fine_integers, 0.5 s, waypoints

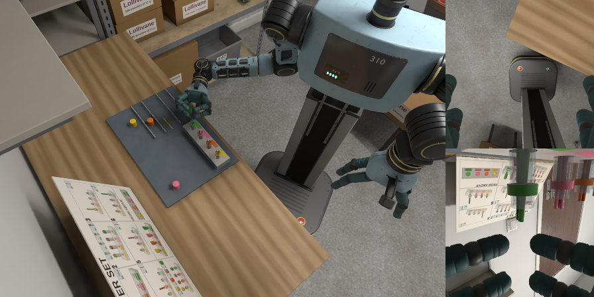R 288 -419 115, 95 32 -1, -32 95 0, 15, tips 19 -15 109, 19 16 109, -19 16 109, -19 -15 109. L 434 127 370, 0 0 -100, 0 -100 0, 112, tips 19 66 131, 19 -66 131, -19 -66 131, -19 66 131. Base. Camera 830 -38 965, -48 -22 -85, -48 88 4
28825,-41891,11534,-2512,15640,2537,1489,1856,-1544,10867,1857,1565,10924,-1857,1560,10917,-1857,-1504,10851,43380,12664,37040,-31414,-10,30,11170,1856,6611,13104,1857,-6610,13103,-1857,-6609,13103,-1857,6616,13100,0,0,0

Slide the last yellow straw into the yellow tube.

28747,-41791,13053,-3269,15464,1762,4864,1856,-3700,11880,1857,3613,11926,-1857,3612,11925,-1857,-3747,11961,43396,12654,37036,-31416,-10,36,11170,1856,6611,13104,1857,-6610,13103,-1857,-6609,13103,-1857,6616,13100,5,3,0
